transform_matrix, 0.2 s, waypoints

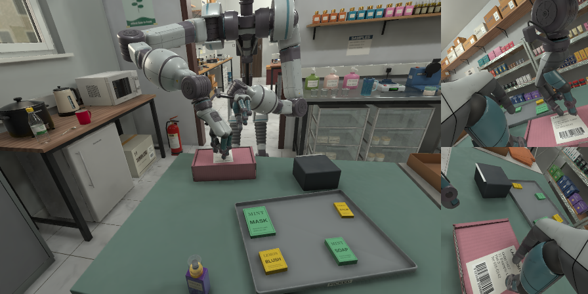R 691 -117 101, -12 -13 -98, 68 71 -18, 11, tips 21 40 153, 22 87 157, 8 55 93. L 558 -27 160, 64 5 -77, -72 -32 -62, 30, tips 21 -23 153, 22 -93 155, 8 -54 93. Base. Camera 1409 -11 479, -89 -12 -45, -10 99 -7
right matrix: -0.723 0.679 -0.124 0.691 0.691 0.711 -0.134 -0.117 -0.003 -0.183 -0.983 0.101; gripper: 0.011; thumb: 0.021 0.040 0.153; index: 0.022 0.087 0.157; middle: 0.008 0.055 0.093
left matrix: 0.272 -0.719 0.640 0.558 -0.947 -0.317 0.047 -0.027 0.169 -0.619 -0.767 0.160; gripper: 0.030; thumb: 0.021 -0.023 0.153; index: 0.022 -0.093 0.155; middle: 0.008 -0.054 0.093
base: 0.000 0.000 0.000

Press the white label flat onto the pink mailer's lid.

right matrix: -0.723 0.679 -0.127 0.680 0.691 0.710 -0.133 -0.118 0.000 -0.184 -0.983 0.090; gripper: 0.006; index: 0.023 0.077 0.155
left matrix: 0.276 -0.716 0.641 0.541 -0.947 -0.319 0.051 0.010 0.168 -0.621 -0.766 0.177; index: 0.021 -0.092 0.155
